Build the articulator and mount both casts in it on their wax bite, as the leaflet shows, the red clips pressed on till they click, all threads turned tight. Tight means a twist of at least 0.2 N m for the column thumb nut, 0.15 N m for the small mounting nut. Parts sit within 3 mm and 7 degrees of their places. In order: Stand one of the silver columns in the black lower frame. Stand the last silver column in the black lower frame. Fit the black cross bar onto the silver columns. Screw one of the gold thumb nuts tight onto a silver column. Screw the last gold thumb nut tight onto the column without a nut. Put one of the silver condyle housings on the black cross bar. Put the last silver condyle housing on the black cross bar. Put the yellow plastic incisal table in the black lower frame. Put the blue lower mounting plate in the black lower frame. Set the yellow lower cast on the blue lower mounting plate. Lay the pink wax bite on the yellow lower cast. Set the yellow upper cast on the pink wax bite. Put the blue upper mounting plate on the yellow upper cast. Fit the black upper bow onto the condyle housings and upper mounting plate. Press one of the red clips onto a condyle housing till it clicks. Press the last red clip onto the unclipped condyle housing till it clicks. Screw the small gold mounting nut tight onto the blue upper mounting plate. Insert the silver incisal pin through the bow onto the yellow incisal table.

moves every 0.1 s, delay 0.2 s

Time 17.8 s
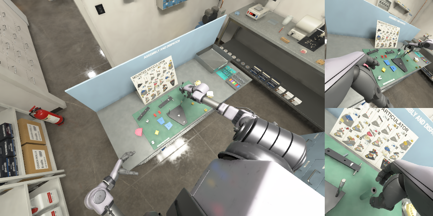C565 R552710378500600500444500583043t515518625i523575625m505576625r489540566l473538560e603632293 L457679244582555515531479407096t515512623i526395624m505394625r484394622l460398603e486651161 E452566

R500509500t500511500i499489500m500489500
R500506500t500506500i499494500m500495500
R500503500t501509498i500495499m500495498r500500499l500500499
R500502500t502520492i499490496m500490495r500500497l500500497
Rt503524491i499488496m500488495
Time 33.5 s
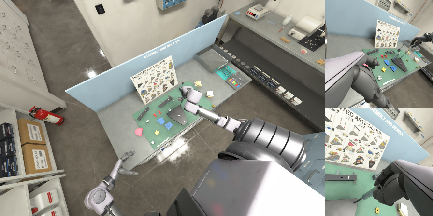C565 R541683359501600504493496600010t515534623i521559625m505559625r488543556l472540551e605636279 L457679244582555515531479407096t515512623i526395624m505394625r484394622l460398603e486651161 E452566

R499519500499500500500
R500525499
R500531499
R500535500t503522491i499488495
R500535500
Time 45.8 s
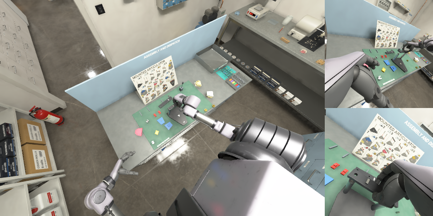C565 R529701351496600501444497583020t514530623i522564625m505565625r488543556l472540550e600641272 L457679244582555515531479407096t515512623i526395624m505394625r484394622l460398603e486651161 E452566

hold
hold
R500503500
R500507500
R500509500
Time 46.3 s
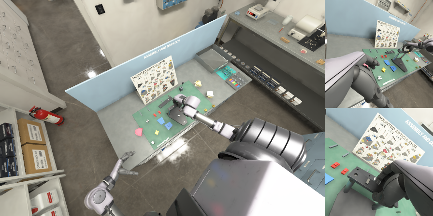C565 R529702351496600501444497583020t514530623i522564625m505565625r488543556l472540550e599641271 L457679244582555515531479407096t515512623i526395624m505394625r484394622l460398603e486651161 E452566

R500509500
R500507500t506531487
R500505500
R500503500
R500502500
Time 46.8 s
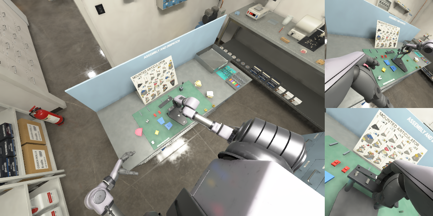C565 R529707351496600501444497583020t515530623i522564625m505565625r488543556l472540550e597642270 L457679244582555515531479407096t515512623i526395624m505394625r484394622l460398603e486651161 E452566

hold
R500501500
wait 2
Rt503524491i499487495m500488495
Rt501508498i500495499m500496499
Rt500499500i500501500m500501500
hold
Ri500501500m500501500
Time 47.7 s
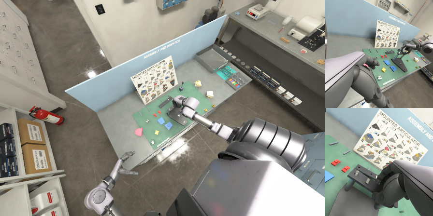C565 R529707351496600501444497583021t515529624i522565625m505565625r488543556l472540550e597643270 L457679244582555515531479407096t515512623i526395624m505394625r484394622l460398603e486651161 E452566

Rt500499500i500501500
Rt500498500i500503500m500503500
Rt500493500i501507500m500507500r500499503l500499503
Rm500507500r500498506l500499504
Ri500504500m500504500r500498508l500499504
Rl500499505
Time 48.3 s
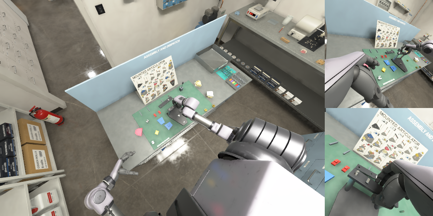C565 R529708351496600501444497583033t515523624i523571625m505571625r488542557l472540552e597643270 L457679244582555515531479407096t515512623i526395624m505394625r484394622l460398603e486651161 E452566

Rt500500501r500500504l500499504
Rr500500503l500499504
hold
hold
hold
R501495500t500499500i500501500m500501500
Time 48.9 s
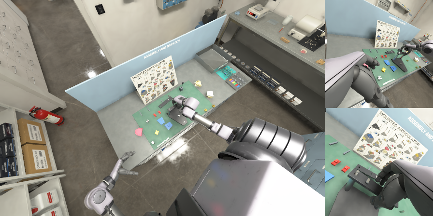C565 R529708351496600501444497583038t515521625i523573625m505573625r489540566l473538559e597643270 L457679244582555515531479407096t515512623i526395624m505394625r484394622l460398603e486651161 E452566

R502489500500501500500t500495500i500504500m500504500
R509482500500504500500t500492500i501508500m500508500
R518479500500506500500t500492500
R532480500500509500500
R543483501500512499500
R550488500499515499500
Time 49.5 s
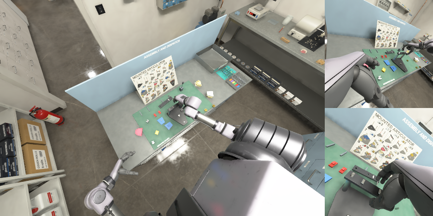C565 R533701351496600502448496585051t515514625i523580626m505580625r489540566l473538559e603639272 L457679244582555515531479407096t515512623i526395624m505394625r484394622l460398603e486651161 E452566

R552492500499517500500
R553496500500519500500
R553498501500520499500
R552501501499520499500
R554504501499521499500
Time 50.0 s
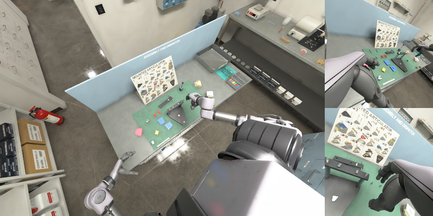C565 R555695351497600502470497595055t515512625i524581625m505581625r489540566l473538559e626616280 L457679244582555515531479407096t515512623i526395624m505394625r484394622l460398603e486651161 E452566

R554510501499522500500
R551516501499521500500
R547524501499520499500
R542532500499519499500
R533540499500518499500
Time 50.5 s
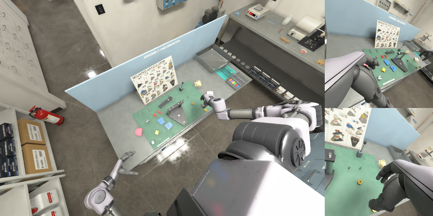C565 R585699351499600501510499600055t515512625i524581625m505581625r489540566l473538559e633598287 L457679244582555515531479407096t515512623i526395624m505394625r484394622l460398603e486651161 E452566

R523544500500515499500
R513543500500512500500
R507538500500509500500
R502528499500506500500
R500521499
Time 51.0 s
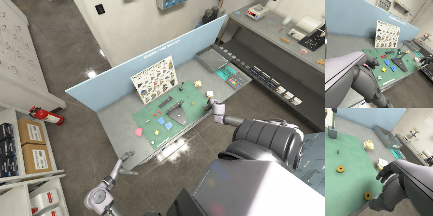C565 R601716351500600500536500593055t515512625i524581625m505581625r489540566l473538559e625619273 L457679244582555515531479407096t515512623i526395624m505394625r484394622l460398603e486651161 E452566

R500512500500501499500
R500506500
R500502501
hold
R500500500
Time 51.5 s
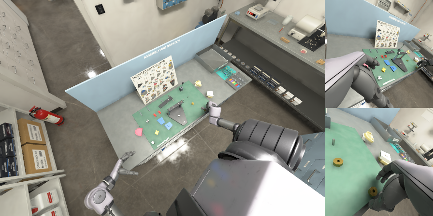C565 R602728351500600500543500590055t515512625i524581625m505581625r489540566l473538559e617628270 L457679244582555515531479407096t515512623i526395624m505394625r484394622l460398603e486651161 E452566

hold
R500501500t500503500i500498500m500498500
R501505500500499500500t500507500i500495500m500495500
R501509499500498500500t500510500i499492500m500491500
R500510499t500511500i499490500m500489500
R500508500t500511500i499489500m500489500
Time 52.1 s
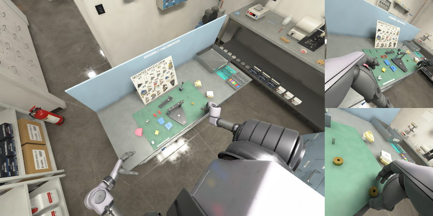C565 R602730351501600500542500591048t515516625i523578626m505578625r489540566l473538559e616629270 L457679244582555515531479407096t515512623i526395624m505394625r484394622l460398603e486651161 E452566

R500507501t500511500i499489500m500489500
R500506500t500502499i500498499m500498499
Rt501507498i500496499m500496499r500500498l500500499
Rt501513496i500494498m500495498r500500497l500500497
Rt502516495i499491498m500493497
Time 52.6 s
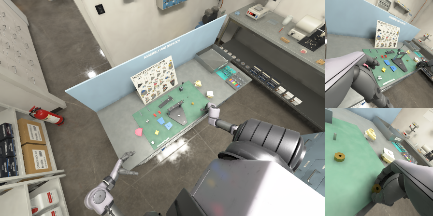C565 R602734351501600500541500591023t515528624i522566625m505565625r489540566l473538559e613632270 L457679244582555515531479407096t515512623i526395624m505394625r484394622l460398603e486651161 E452566

Rr500500497
Rt502514496i499491498m500493498r500500497l500500498
Rl500500498
Rr500500497l500500498
R500501500l500501498
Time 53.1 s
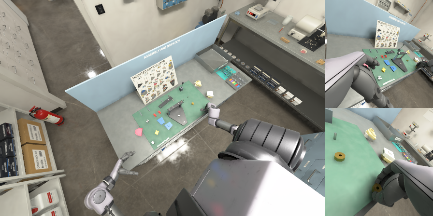C565 R602734351501600500541500591019t515531623i522566625m505563624r489540562l473538556e613632270 L457679244582555515531479407096t515512623i526395624m505394625r484394622l460398603e486651161 E452566

hold
Rr500501497l500501498
R500499500
R499495500500498501500
R496490499500496500500r500501499l500501499
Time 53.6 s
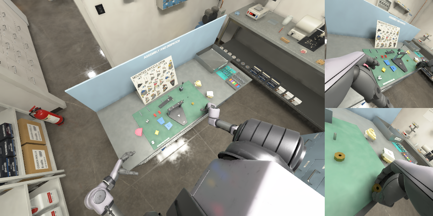C565 R602734351501600500541500591018t515531624i522565625m505563625r488541558l473539553e613632270 L457679244582555515531479407096t515512623i526395624m505394625r484394622l460398603e486651161 E452566

R488484498500490500500
R476480497500481500500
R466478497500470500500
R458477496500462500500
R456477495499457500500
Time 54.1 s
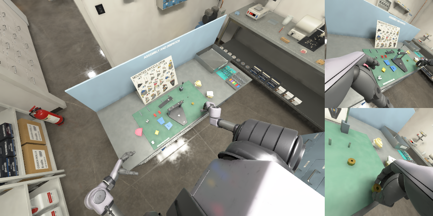C565 R595726350501600500522500598018t515531624i522565625m505563625r488542556l472540551e618628269 L457679244582555515531479407096t515512623i526395624m505394625r484394622l460398603e486651161 E452566

R458479495499454501500
R463483496500458501500
R467485497500461501500
R470487497500464500500
R472487498500465500500
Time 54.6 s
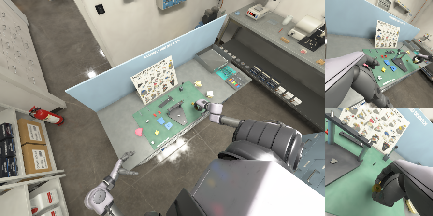C565 R574716348501600500450500586018t515531624i522565625m505563625r488542556l472540551e624620273 L457679244582555515531479407096t515512623i526395624m505394625r484394622l460398603e486651161 E452566

R472488497499465500500
R471488497499464500500
R470487497499462500500
R468486497499460500500
R463484496498456500500
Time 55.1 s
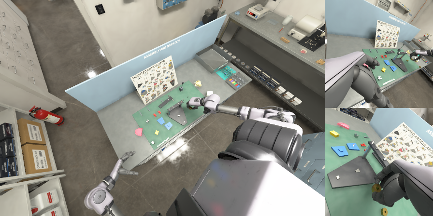C565 R560710346501600501408500539018t515531624i522565625m505563625r488542556l472540551e625613287 L457679244582555515531479407096t515512623i526395624m505394625r484394622l460398603e486651161 E452566

R459483495498453501500
R457483495498452501500
R457484495499452500500
R454484496499453499500
R451484495499455499500
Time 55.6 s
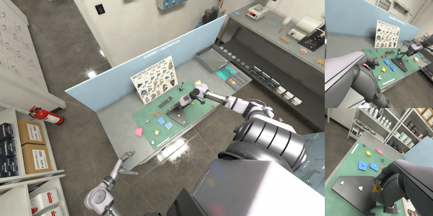C565 R540702344500600501408500462018t515531624i522565625m505563625r488542556l472540551e612620299 L457679244582555515531479407096t515512623i526395624m505394625r484394622l460398603e486651161 E452566

R455487496499463499500
R460491496499471499500
R472498497499481499500
R483504497500490499500
R493506498500495499500
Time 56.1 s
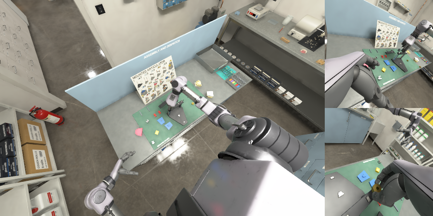C565 R518696342499600500451500413018t515531624i522565625m505563625r488542556l472540551e577639301 L457679244582555515531479407096t515512623i526395624m505394625r484394622l460398603e486651161 E452566

R498505499
R500502501500500499500
hold
hold
hold
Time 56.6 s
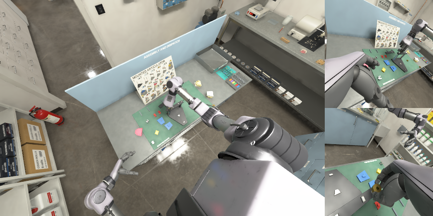C565 R515698342500600500457500410018t515531624i522565625m505563625r488542556l472540551e567641300 L457679244582555515531479407096t515512623i526395624m505394625r484394622l460398603e486651161 E452566

R499502500498500500500
R499505501496501500500
R499505501
R500505501499500500500
R500504500
R500504500
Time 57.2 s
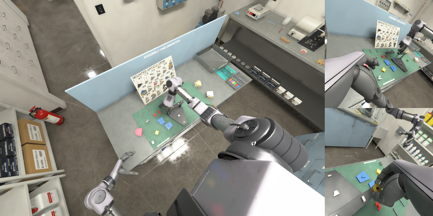C565 R515700342500600496456497410018t515531624i522565625m505563625r488542556l472540551e565641301 L457679244582555515531479407096t515512623i526395624m505394625r484394622l460398603e486651161 E452566

R500502500
hold
hold
R500502500
R500503500
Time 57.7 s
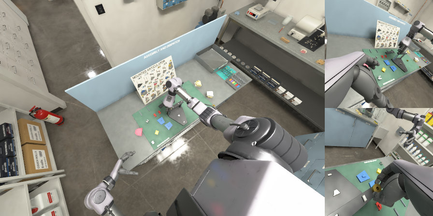C565 R515701342500600496456497410018t515531624i522565625m505563625r488542556l472540551e564641301 L457679244582555515531479407096t515512623i526395624m505394625r484394622l460398603e486651161 E452566

R500504500
R500503500
hold
hold
R500498500
R500495500
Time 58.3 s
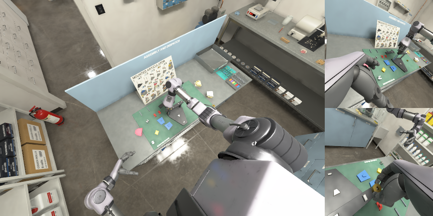C565 R515703342500600496456497410018t515531624i522565625m505563625r488542556l472540551e564641301 L457679244582555515531479407096t515512623i526395624m505394625r484394622l460398603e486651161 E452566

R500490500
R500486500
hold
R500495501
R500500499499500500500
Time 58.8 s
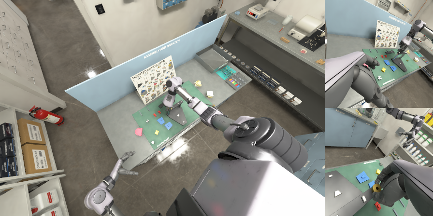C565 R515699342500600496456497410018t515530624i522565625m505562625r488542556l472540551e566641301 L457679244582555515531479407096t515512623i526395624m505394625r484394622l460398603e486651161 E452566

hold
R500500500
R500500500
R498501500
R496502499499501500500
R496503499
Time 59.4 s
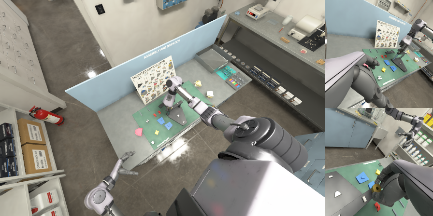C565 R515699342500600496456496410018t515530624i522565625m505562625r488542556l472540551e566641302 L457679244582555515531479407096t515512623i526395624m505394625r484394622l460398603e486651161 E452566

R499504500t501514496i499491497r500501500
R500505500
R500504500
R500504500
R500503500
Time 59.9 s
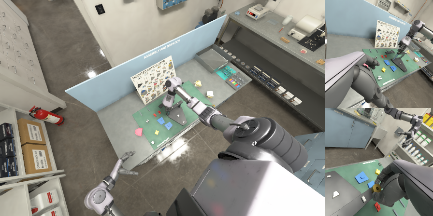C565 R514700342500600495456495410018t514530624i522564625m505562625r488543556l472540551e564641302 L457679244582555515531479407096t515512623i526395624m505394625r484394622l460398603e486651161 E452566

R500502500
hold
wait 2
R500502500502500501500
R500503499
R500504499
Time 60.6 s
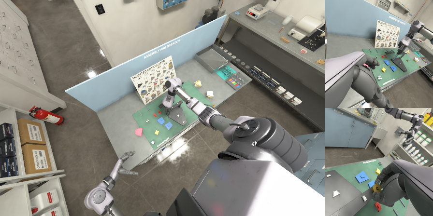C565 R514702342500600495456496410018t514530624i522564625m505562625r488543556l472540551e563641301 L457679244582555515531479407096t515512623i526395624m505394625r484394622l460398603e486651161 E452566

R500503500501500500500
hold
hold
R500499500
R500495500
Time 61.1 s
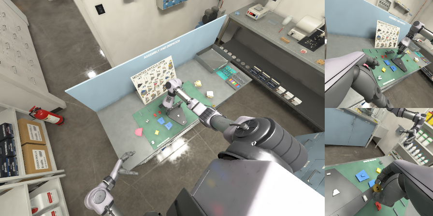C565 R514703341499600498456497410018t514530624i522564625m505562625r488543556l472540551e564642300 L457679244582555515531479407096t515512623i526395624m505394625r484394622l460398603e486651161 E452566

R500491500
R500487500
R499489501
hold
Rt503514496m500494497
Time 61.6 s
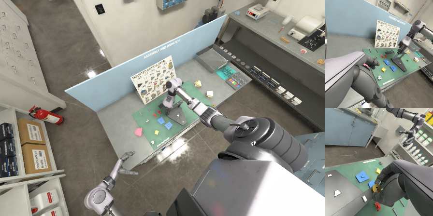C565 R514701341499600498456498410018t514530624i522564625m505562625r488543556l472540551e566641300 L457679244582555515531479407096t515512623i526395624m505394625r484394622l460398603e486651161 E452566

hold
R499500499
R497500498500500499500
R495501497
R496503498499500499500
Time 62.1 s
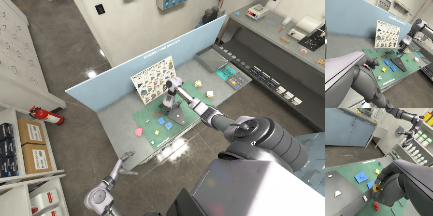C565 R514699341499600498456498410018t515530624i522564625m505562624r488543556l472540551e566641301 L457679244582555515531479407096t515512623i526395624m505394625r484394622l460398603e486651161 E452566

R498504500
R500504501
R500504500
R500504499
R500504500
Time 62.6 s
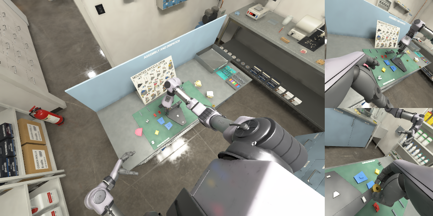C565 R512700341501600497456497410018t515530624i522564625m505562624r488543556l472540551e563642300 L457679244582555515531479407096t515512623i526395624m505394625r484394622l460398603e486651161 E452566

R500503500
hold
Rm500496498
hold
hold
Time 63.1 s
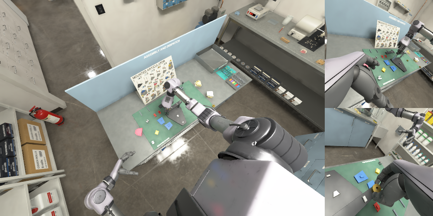C565 R512702341501600497456497410018t515530624i522564625m505562624r488543556l472540551e563642300 L457679244582555515531479407096t515512623i526395624m505394625r484394622l460398603e486651161 E452566

R499502500500501497500
R498503500501501495500
R498503500501500496500
R499502500
R500502500
hold
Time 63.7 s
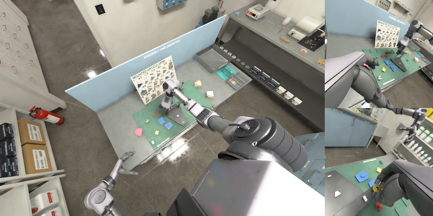C565 R512703341505600497455500411018t515530624i522564625m505562624r488543556l472540551e560642299 L457679244582555515531479407096t515512623i526395624m505394625r484394622l460398603e486651161 E452566

hold
R500499500
R500495500
R500491500
R500487500
R498489501
R498493501
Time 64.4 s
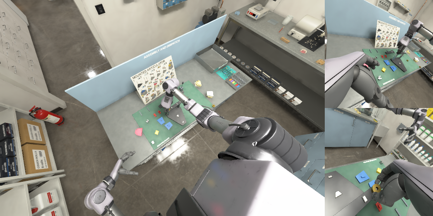C565 R512701341506600497455500411018t515530624i522564625m505562624r488543556l472540551e560642300 L457679244582555515531479407096t515512623i526395624m505394625r484394622l460398603e486651161 E452566

hold
hold
R498501500499500500500
R497503499498501501500
R497504499
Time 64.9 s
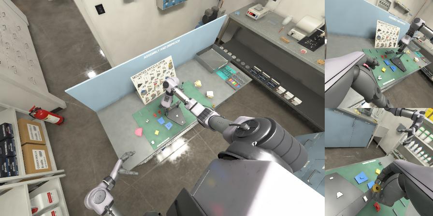C565 R512698341505600498455500411018t515530624i522564625m505562624r488543556l472540551e561642300 L457679244582555515531479407096t515512623i526395624m505394625r484394622l460398603e486651161 E452566

R499504500
R499504500
R500504500
R500505500
R500506500t501514495m500497499
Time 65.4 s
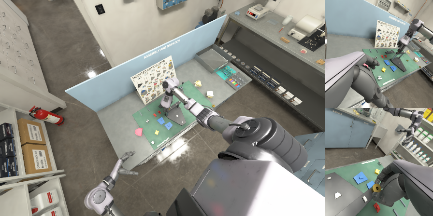C565 R511700340504600496454498411018t515530624i522564625m505562624r488543556l472540551e560642300 L457679244582555515531479407096t515512623i526395624m505394625r484394622l460398603e486651161 E452566

hold
hold
hold
R500501499
R500498499
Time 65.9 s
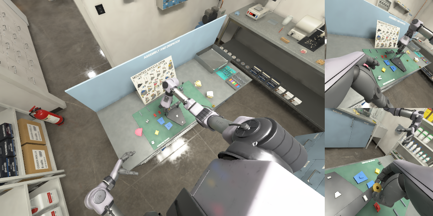C565 R511701341504600496455498411018t515531623i522565625m505562623r488543556l472540551e560642300 L457679244582555515531479407096t515512623i526395624m505394625r484394622l460398603e486651161 E452566

R500496499
R500495499
hold
hold
hold
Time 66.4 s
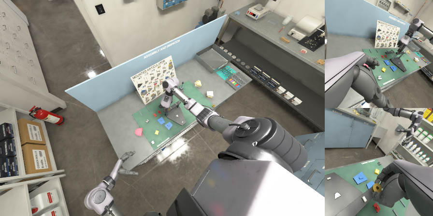C565 R511699340504600496454498411018t514531623i522565625m505563624r488543556l472540551e560642300 L457679244582555515531479407096t515512623i526395624m505394625r484394622l460398603e486651161 E452566

R499498500501500499500t501513497i499489497
R497498499502500499500
R497500499
R499503499
R500504500
